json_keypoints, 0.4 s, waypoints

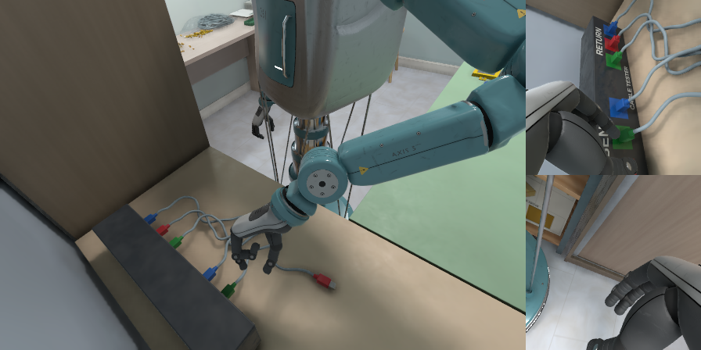R 52 -281 615, -29 0 -96, 96 0 -29, 43, tips 15 18 124, 21 76 125, 4 76 125. L 406 417 886, 26 31 -91, -78 62 -1, 17, tips 15 -25 124, 15 -69 126, 6 -44 71. Base. Camera 452 642 1339, -25 -66 -70, -89 44 -10
{"right": {"points": [86.9, -280.7, 730.0, 21.9, -281.0, 624.4, 81.7, -281.1, 606.1], "thumb": [15.2, 18.0, 124.1], "index": [21.1, 75.6, 125.3], "middle": [4.2, 75.6, 125.0]}, "left": {"points": [374.5, 379.0, 995.3, 391.5, 428.2, 885.6, 420.3, 405.3, 886.0], "thumb": [15.4, -24.9, 124.5], "index": [14.9, -69.3, 125.7], "middle": [6.3, -44.2, 71.0]}, "base": [0.0, 0.0, 0.000]}

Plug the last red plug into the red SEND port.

{"right": {"points": [87.2, -280.6, 729.8, 22.1, -280.9, 624.2, 82.0, -281.0, 605.9], "thumb": [15.4, 17.7, 124.2], "index": [21.0, 75.9, 125.4], "middle": [4.2, 75.4, 124.9]}, "left": {"points": [335.1, 389.5, 989.5, 329.6, 443.0, 880.6, 365.4, 434.4, 880.8], "thumb": [15.7, -24.7, 124.0], "index": [15.4, -68.9, 125.3], "middle": [6.3, -43.1, 73.9]}}
